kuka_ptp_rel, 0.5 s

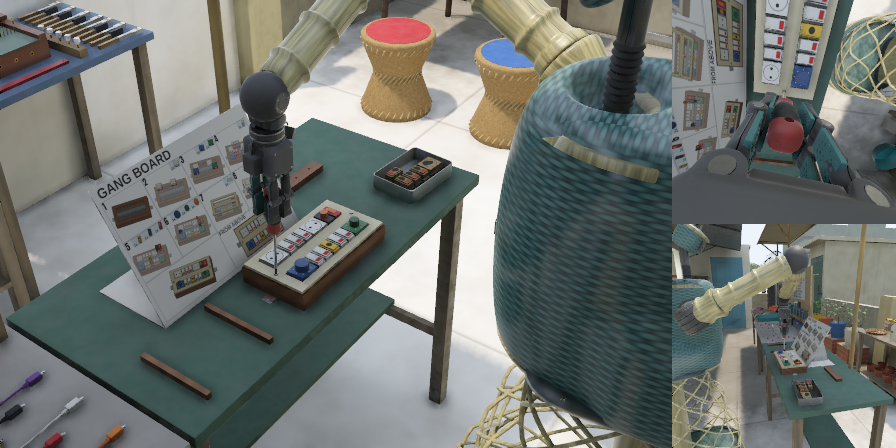R joints 121 19 62 111 -67 -65 7, 621 71 1012, 0 1 -100, -96 28 0, 30. Torso joints 641. Base. Camera -110 1146 1905, 39 -71 -59, -88 -47 -2

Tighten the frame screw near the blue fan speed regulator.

PTP_REL {A1 2.24, A2 -1.41, A3 -2.64, A4 -0.13, A5 2.46, A6 2.14, A7 22.31}
GRIP(0.0)
